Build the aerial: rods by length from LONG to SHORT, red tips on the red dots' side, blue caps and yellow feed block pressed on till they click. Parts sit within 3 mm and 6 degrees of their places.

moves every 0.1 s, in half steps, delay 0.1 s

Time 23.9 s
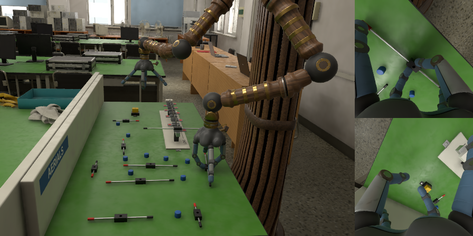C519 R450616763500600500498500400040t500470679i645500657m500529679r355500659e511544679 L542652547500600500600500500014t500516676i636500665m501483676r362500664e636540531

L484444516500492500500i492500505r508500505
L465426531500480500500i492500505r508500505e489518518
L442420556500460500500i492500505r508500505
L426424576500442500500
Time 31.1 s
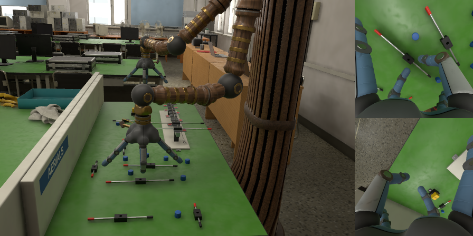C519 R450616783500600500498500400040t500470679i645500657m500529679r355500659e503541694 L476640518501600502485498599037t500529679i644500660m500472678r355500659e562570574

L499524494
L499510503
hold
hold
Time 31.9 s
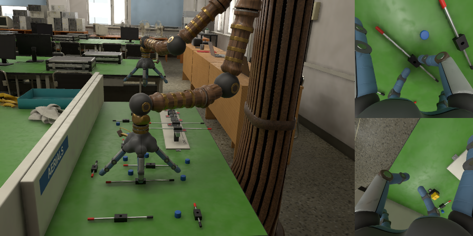C519 R450616783500600500498500400040t500470679i645500657m500529679r355500659e503541694 L474648513500600501485499599037t500529679i644500660m500472678r355500659e559569573

R503498498
hold
hold
hold
L500514504498502501500t500495500i502500498m500505500
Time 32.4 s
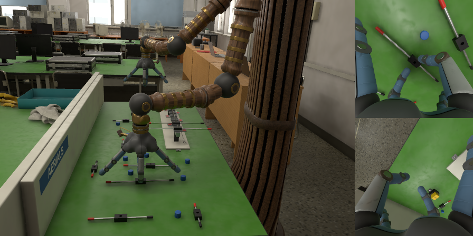C519 R450616783500600500498500400040t500470679i645500657m500529679r355500659e504541694 L474648513500600501485500599037t500529679i644500660m500472678r355500659e559569573

L501526506t500489500m500510500
L502522503t500489500m500511500
L501510502t500490495i502500498m500515493r500501500
Lt500499500i503500497m499500500r499500498
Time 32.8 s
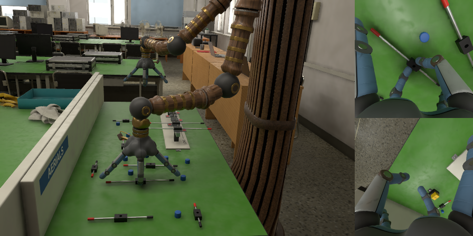C519 R450616783500600500498500400040t500470679i645500657m500529679r355500659e504541694 L474652514500600500485500599019t500519679i643500661m500480679r355500659e559569573

Lt500485492i501500499m500522487r501500500
L502498499t500470480i498500501m500540469r503500503
L502496499t500461467i495500504m500553449r505500504
L503486501t500462468i494500505m500552450r506500505
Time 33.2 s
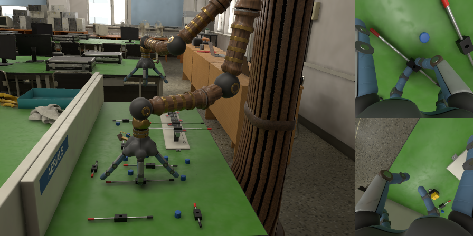C519 R450616783500600500498500400040t500470679i645500657m500529679r355500659e504541694 L474652514500600500486500599015t500517677i638500664m500482678r360500663e559569573

L504472507500502500500t500463470i495500503r507500505
L509458532500508500500i496500502r508500505
R503498501 L514448561500516500500i496500502r506500504
L521448587500532500500i492500505r507500505
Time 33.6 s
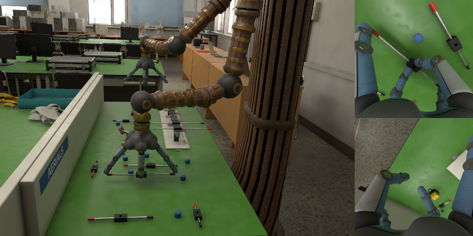C519 R450616783500600500498500400040t500470679i645500657m500529679r355500659e504541694 L474647517500600500488500599014t500516677i631500669m500482677r368500669e562570574

L525452601500550500500m500553449r508500505
L527460600501562497500i492500505r504500503
L524466592501570497500r501500501
L520472588502572499500
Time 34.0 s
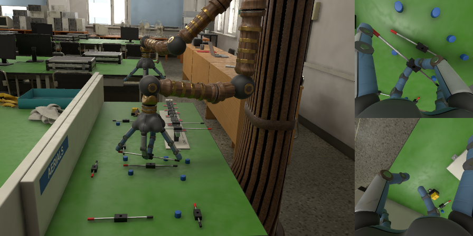C519 R450616783500600500498500400040t500470679i645500657m500529679r355500659e504541694 L479636537500600499522501598014t500516677i630500670m500482678r370500671e576571576

L520474588502572499500e536498491
L522476588502572499500
L524476587502572499500
L522478584502572499500
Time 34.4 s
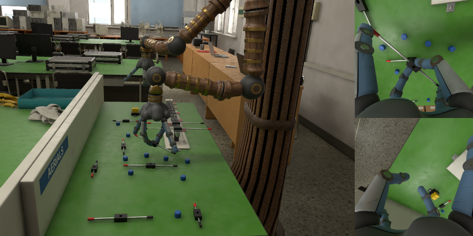C519 R450616783500600500498500400040t500470679i645500657m500529679r355500659e503541694 L484630559499600499574501567014t500516677i629500670m500482678r370500670e586570575

L521478587501572497500
L520478588501572497500
L520480588502570499500
L521480587502570499500
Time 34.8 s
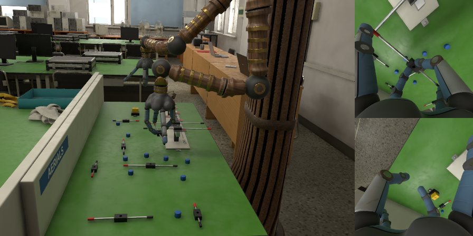C519 R450616783500600500498500400040t500470679i645500657m500529679r355500659e504541694 L488625578500600499598501517014t500516677i629500670m500482678r370500670e591570573

L521480587502570499500
L521484587502572499500
L521484587502572499500
L521484587501570497500
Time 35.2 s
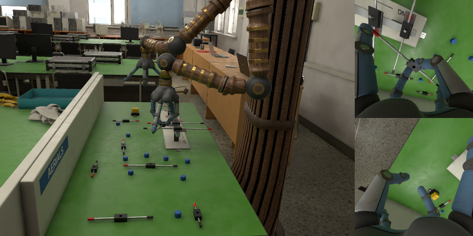C519 R450616783500600500498500400040t500470679i645500657m500529679r355500659e503541694 L492621597499600499593500463014t500516677i629500670m500482678r370500670e592569571

L522484588500570500500
L522486588500572500500
L521488589502572499500
L520490592502568499500
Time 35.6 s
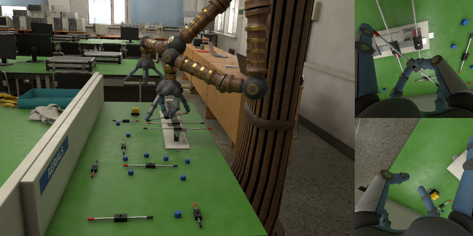C519 R450616783500600500498500400040t500470679i645500657m500529679r355500659e503541694 L497619614499600499566499424014t500516677i629500670m500482678r370500670e589570571

L525492596502564499500
L525496601502554499500
L525502596502540499500
L519512579500524500500
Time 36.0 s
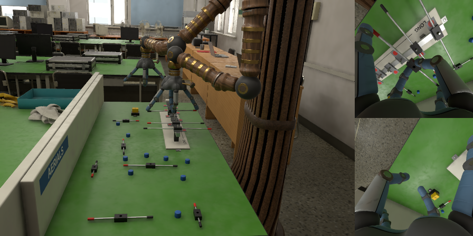C519 R450616783500600500498500400040t500470679i645500657m500529679r355500659e504541694 L502617639500600499519499402014t500516677i629500670m500482678r370500670e582571575

L514522554500510500500
L508524526
L503518505503500501500
L502510496
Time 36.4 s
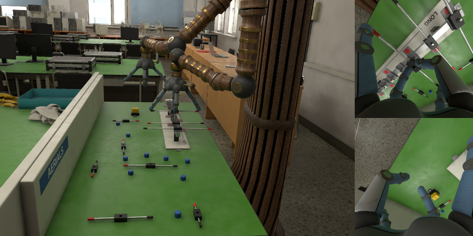C519 R450616783500600500498500400040t500470679i645500657m500529679r355500659e504541694 L504621649500600498511498401014t500516677i629500670m500482678r370500670e578571579

L502506496
hold
hold
Lt500464471m500553448
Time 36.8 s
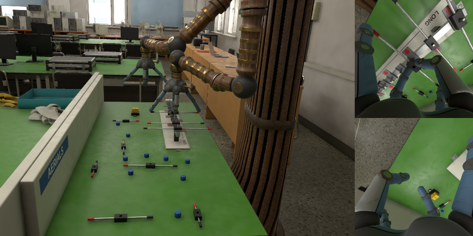C519 R450616783500600500498500400040t500470679i645500657m500529679r355500659e504541694 L504623649500600499511499401014t500516677i629500670m500482678r370500670e579571578

hold
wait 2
L502498496
L504498495
hold
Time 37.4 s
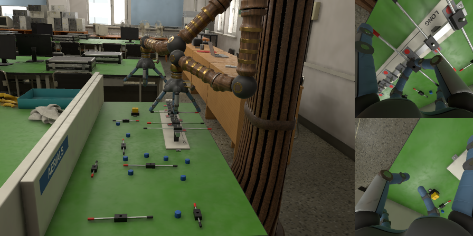C519 R450616783500600500498500400040t500470679i645500657m500529679r355500659e504541694 L504623649500600499511499401014t500516677i629500670m500482677r370500670e579571578

hold
hold
L502504496502500499500
L504510495
L504512495
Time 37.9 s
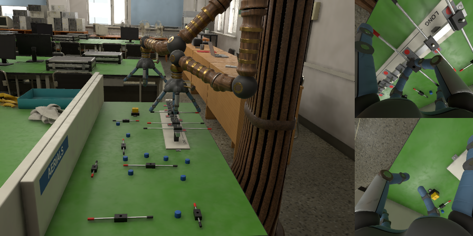C519 R450616783500600500498500400040t500470679i645500657m500529679r355500659e504541694 L504623648500600499511500401014t500516677i629500670m500482677r370500670e580571578

L503510498
L502510499
L501510497
L502508496
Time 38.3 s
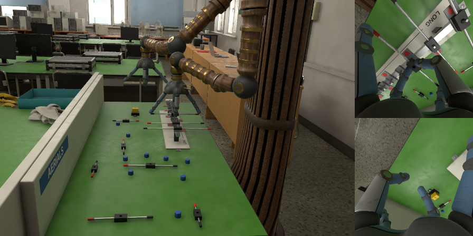C519 R450616783500600500498500400040t500470679i645500657m500529679r355500659e504541694 L504626648500600500511500401014t500516677i629500670m500482677r369500670e580571577

hold
hold
R502488496 L503512498t500472480i495500503m500544463r501500500
R503478501 L503524498t500490494i498500501m500517490
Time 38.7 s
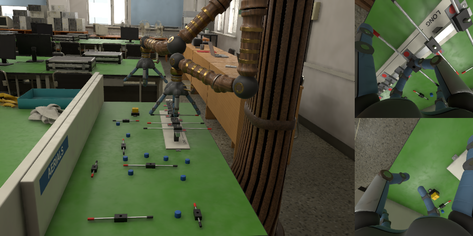C519 R450616783500600500498500400040t500470679i645500657m500529679r355500659e504541694 L504627648500600500511500401014t500516677i629500670m500482678r370500670e580571577

R502472515 L502522496t500501500i500500501m500500501r500500501
R504476535 L502514496t500501500m500499500r501500501
R503488558e476478548 L502508499t500501499m500499499
R503500574e475476562 L502500499t500502499m500500498r498500499
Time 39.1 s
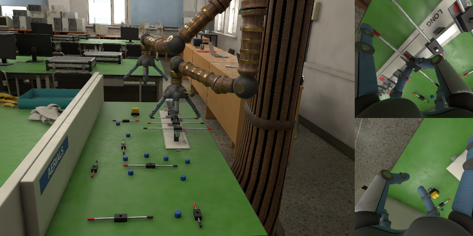C519 R450612787500600500498500400040t500470679i645500657m500529679r355500659e502540696 L504631648500600500511500401019t500518677i630500670m500479679r371500671e581571577

R502510568e484482562 L502486499t500506500i502500499m500496499r499500500
R503516554503500501500e494488550 L501472497t500509501i509500493m500492500r492500494
R503516530 L499460487t500507502i512500490
R501512511 L495454471t500504502i512500491m500496501r487500489
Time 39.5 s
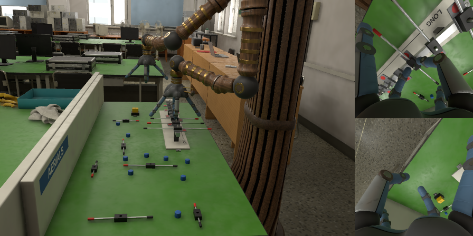C519 R450614802500600499498500400040t500470679i645500657m500529679r355500659e498535709 L504629648500600500511500401029t500524677i632500669m500475678r370500670e580571577

R502504499 L490464437t500502501i508500493r487500490
L481478405500502500500i505500496r490500492
L474492381e522498467
L471502372500502500500r495500496
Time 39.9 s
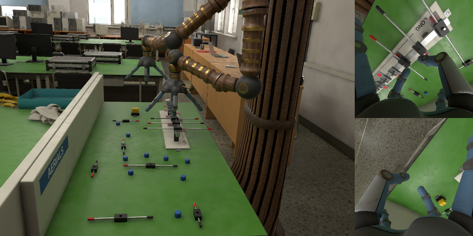C519 R450616804500600500498500400040t500470679i645500657m500529679r355500659e498536711 L502622639500600500511500401037t500528679i644500659m500471679r361500664e584570574

L471512367
R502498499 L470516365r495500496
L471520367498502501500
L472524369
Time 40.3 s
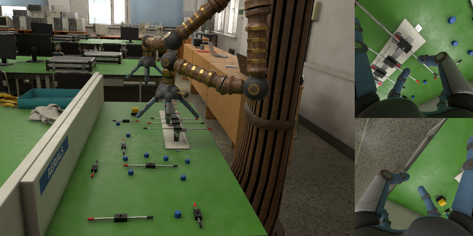C519 R450616804500600500498500400040t500470679i645500657m500529679r355500659e498536711 L495623607500600501510501400038t500528679i646500658m500471679r355500659e590569567

L472528369r498500498
L472530369498500501500
L470536370498502501500
L471540376
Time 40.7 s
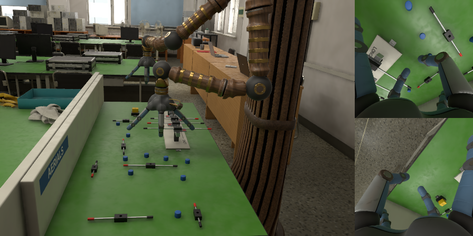C519 R450616804500600500498500400040t500470679i645500657m500529679r355500659e498536711 L489628582501600501509501400038t500528679i646500658m500471679r356500659e591569566

L474544386
L478548400
L483550425
L488546450497500502500
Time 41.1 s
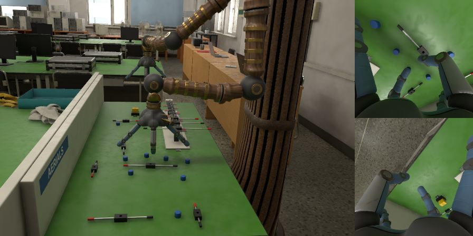C519 R450616804500600501498501400040t500470679i645500657m500529679r355500659e498536711 L482639554501600502507502400038t500529679i646500658m500471679r356500659e585570569

L495536475
L501526493
L501514502
hold
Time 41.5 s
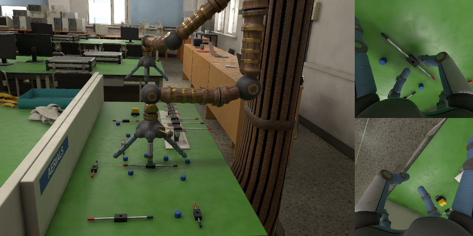C519 R450616803500600501498501400040t500470679i645500657m500529679r355500659e499536711 L480647547501600501507501400038t500529679i646500658m500471679r356500659e582570571

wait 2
R502498499
hold
L500498500
L501498502
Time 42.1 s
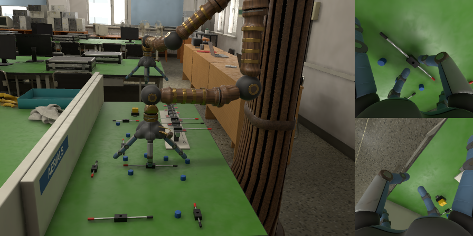C519 R450616804500600501498501400040t500470679i645500657m500529679r355500659e498536711 L480648547500600500507500400038t500529679i646500658m500471679r356500659e582570571

L501500502
hold
hold
hold
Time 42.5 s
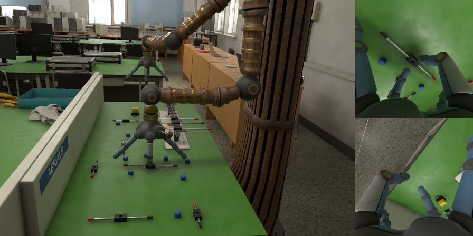C519 R450616804500600501498501400040t500470679i645500657m500529679r355500659e498536711 L480648547500600500507500400038t500529679i646500658m500471679r356500659e582570571

L505514497501502502500t500495500m500505500r498500498
L507526496t500489500m500511500
L508522498t500489500m500511500
L503508498t500490495i498500502m500516492r499500499
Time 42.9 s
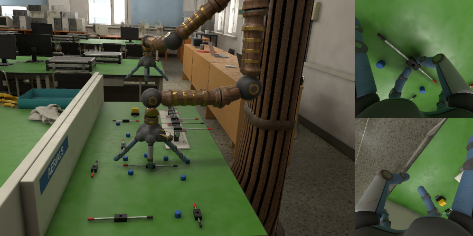C519 R450616804500600501498501400040t500470679i645500657m500529679r355500659e498536711 L481651547500600500506500400028t500523679i646500658m500475679r356500660e582570570

L502502499t500498499i500500499m500503498r498500498
Lt500485491i497500502m500521487r500499500
Lt500471481i495500504m500538472r503500502
L502496499t500461468i495500504m500552451r506500505
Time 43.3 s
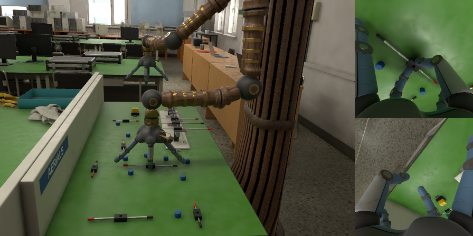C519 R450616804500600501498501400040t500470679i645500657m500529679r355500659e498536711 L481652547500600500507500400017t500518678i642500661m500481678r357500661e582570570

L503486501i495500504m500552451r507500506
L504472502i496500503r505500504
L506450519t500463470i497500502r505500503
L509432545i497500502r504500503
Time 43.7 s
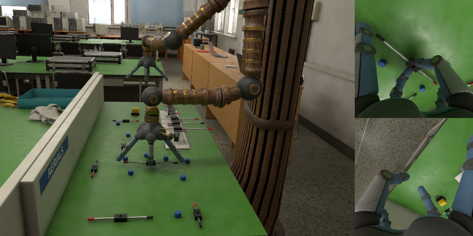C519 R450616804500600501498501400040t500470679i645500657m500529679r355500659e498536711 L481648548500600500507500400014t500516677i632500669m500482677r366500668e583570570

L516428576e519496485
L519432599i497500502r499500499
L521440614
L522448621502498499500
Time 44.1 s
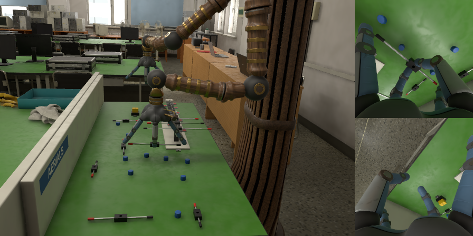C519 R450616804500600501498501400040t500470679i645500657m500529679r355500659e499536711 L484635563499600500507500400014t500516677i630500671m500482677r371500671e589569567

L524454624
L525460626502498499500
L525466626
L525468629
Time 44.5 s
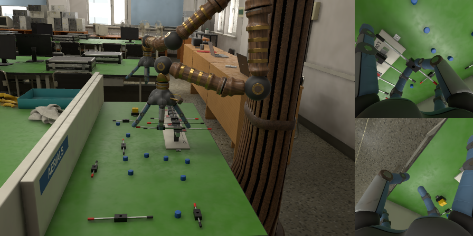C519 R450616804500600501498501400040t500470679i645500657m500529679r355500659e499536711 L489624589499600499508500400014t500516677i628500672m500482677r375500674e590569566

L525472629501498497500
L525474629
L525478629502498499500
L525482629
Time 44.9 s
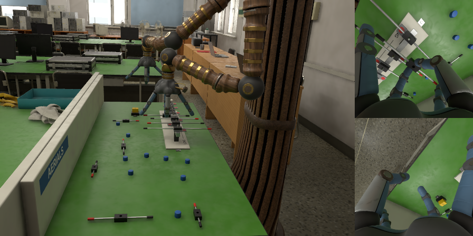C519 R450616804500600501498501400040t500470679i645500657m500529679r355500659e498536711 L494618617500600499510499400014t500516677i628500672m500482677r376500674e585570571

L526486628
L525492626
L522498616502498499500
L520506601
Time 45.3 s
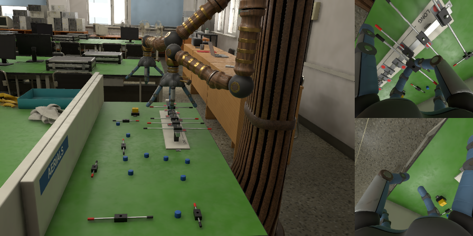C519 R450616804500600501498501400040t500470679i645500657m500529679r355500659e499536711 L500616649500600499511499401014t500516677i628500672m500482677r376500674e576571580

L517518578
L512526553
L508524526
L503518505
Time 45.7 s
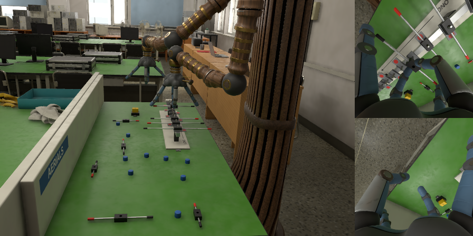C519 R450616804500600500498500400040t500470679i645500657m500529679r355500659e499536711 L502619664500600499511499401014t500516677i628500672m500482677r376500674e570570588

L502512495503500501500
L502506495
hold
hold
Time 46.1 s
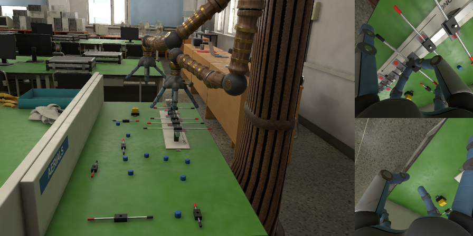C519 R450616804500600501498501400040t500470679i645500657m500529679r355500659e499536711 L503622665500600500511500401014t500516677i628500672m500482677r376500674e571570588

hold
hold
hold
L502498496
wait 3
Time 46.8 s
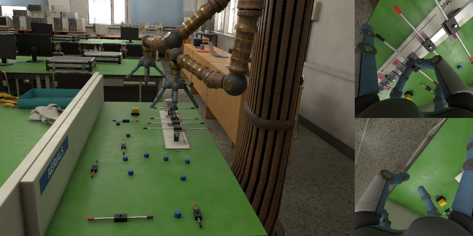C519 R450616804500600500498500400040t500470679i645500657m500529679r355500659e499536711 L503622665500600500511500401014t500516677i628500672m500482677r376500674e571570587

L501506497
L499514498
L499516498
L502512499
L503510498
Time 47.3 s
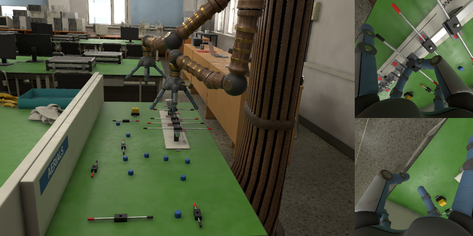C519 R450616804500600500498500400040t500470679i645500657m500529679r355500659e499536711 L502625665500600500511500401014t500516677i628500672m500482677r376500674e571570587

L503508498
hold
L502502496
hold
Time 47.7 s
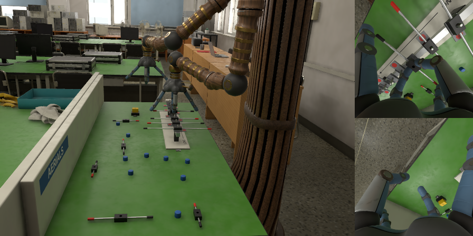C519 R450616804500600500498500400040t500470679i645500657m500529679r355500659e499536711 L502627665500600500511500401014t500516677i628500672m500482677r376500674e571570587

hold
R503488498 L502512499t500471479m500543466r496500498
R503478501 L502524499t500489494m500517491r499500499
R502474515 L501522497t500501500m500500501r501500500
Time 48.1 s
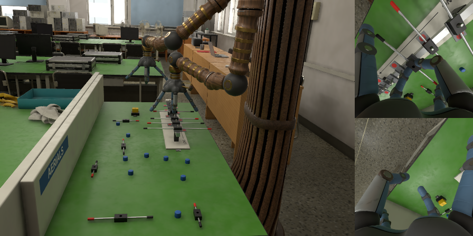C519 R450615804500600501498501400040t500470679i645500657m500529679r355500659e499536711 L502628665500600500511500401014t500516677i628500672m500482677r375500674e571571587

R504476535 L502512496m500499500r501500501
R503488558 L503506498t500501499m500499499
R502500572e487466579 L502500499t500502499m500499498
R504510569e492468576 L502484499t500507500i505500497m500495499r495500497
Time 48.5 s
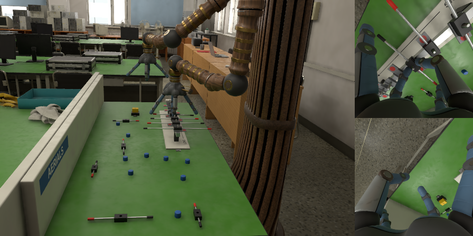C519 R450612811500600500498500400040t500470679i645500657m500529679r355500659e497533718 L502632665500600500511500401020t500518677i628500672m500478679r375500673e571571587

R504516553 L501470497t500509501i510500493m500492500r489500492
R504516528501500502500 L501464486t500507502m500494501r491500494
R501510511 L498462471t500504501i508500494r487500490
R503504501 L492468438502500499500t500502501i506500495m500499501
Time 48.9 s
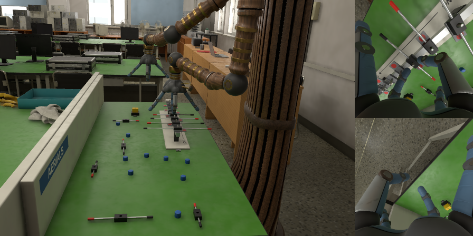C519 R451615824500600499498499400040t500470679i645500657m500529679r355500659e497528731 L502627664500600500511500401035t500527678i636500666m500472678r369500670e571570586

L486476407i505500495r494500495
L483486381i505500496r495500495
L480492367r495500496
L478498363i508500493r495500496e533500456
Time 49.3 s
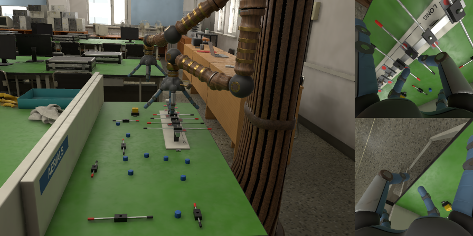C519 R451616824500600500498500400040t500470679i645500657m500529679r355500659e497528731 L499621646500600501511501401038t500529679i639500663m500471679r360500663e578571579

R502498499 L478502363i505500496r497500497
L478504363r496500496
L477504361
L478506363
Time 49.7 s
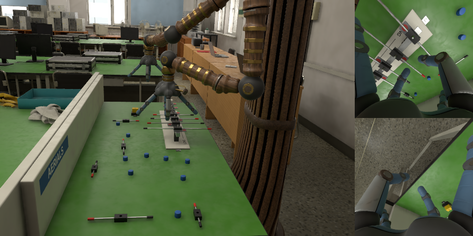C519 R451616824500600500498500400040t500470679i645500657m500529679r355500659e497528731 L494621616500600501511501401038t500529679i645500658m500471679r357500660e586570570

L478508360
L478508360
L479510362
L478510363497498502500
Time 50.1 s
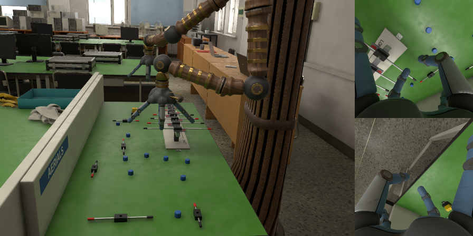C519 R451616824500600500498500400040t500470679i645500657m500529679r355500659e497528731 L489623590500600502511502401038t500529679i646500658m500471679r354500657e590569567

L478510363
L478512363
L478514363
L476514364
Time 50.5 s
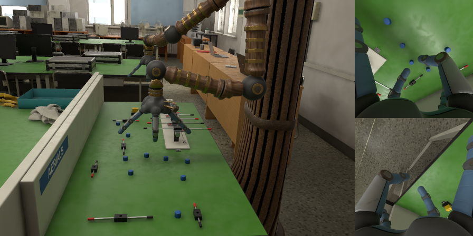C519 R451616824500600500498500400040t500470679i645500657m500529679r355500659e497528732 L483625556500600501511501401038t500529679i646500658m500471679r354500657e586570569

L476514364
L476516364
L476516364
L476518369
